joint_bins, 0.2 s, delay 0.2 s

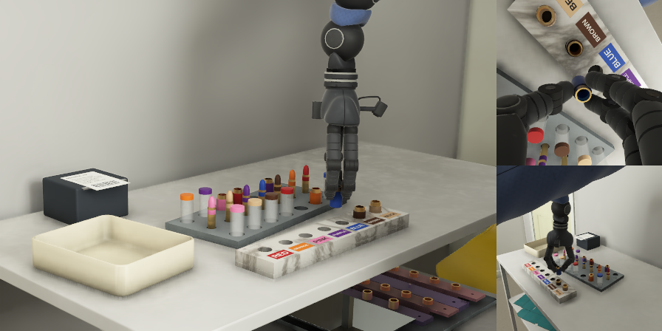R joints 114 31 -115 121 -64 14 58, 624 -71 86, -5 9 -99, -52 85 10, 11, tips 0 -17 176, 15 16 178, -15 17 178. Torso joints 570. Camera 67 1276 472, 47 -85 -24, -87 -49 2

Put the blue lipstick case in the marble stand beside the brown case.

127 128 129 130 129 125 132 0 128 128 128 128 129 128 128 128 128 128
